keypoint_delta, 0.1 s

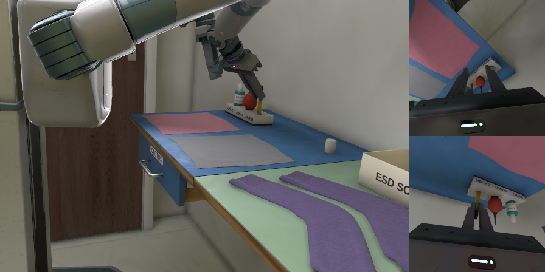R 188 223 1321, 53 74 42, -62 0 79, 12. L 48 179 1423, 25 97 -8, 29 0 96, 52. Base. Camera 1139, 1 27 96, 100 -6 0

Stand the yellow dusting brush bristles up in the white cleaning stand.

R500504499497500504502500497 B500500500
